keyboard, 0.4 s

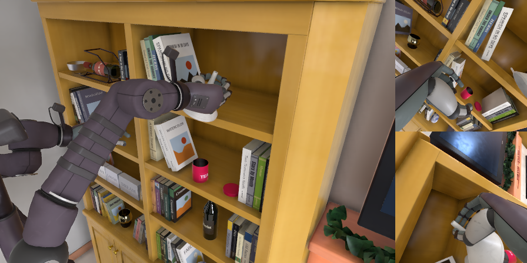R 43 174 689, 20 -4 98, 94 30 -18, 11, tips 15 28 139, 21 54 141, 4 54 141, -12 52 136, -27 52 121. L -221 365 705, 95 33 1, 4 -8 -100, 27, tips 15 -12 140, 15 -72 140, 7 -35 80, -9 -32 70, -22 -31 63. Camera 1934, 0 43 90, 100 -1 0

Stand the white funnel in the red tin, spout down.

R> a11 f22 s10 i7 q4 j14 x11 L> d14 r12 s15 i7 q2 j1
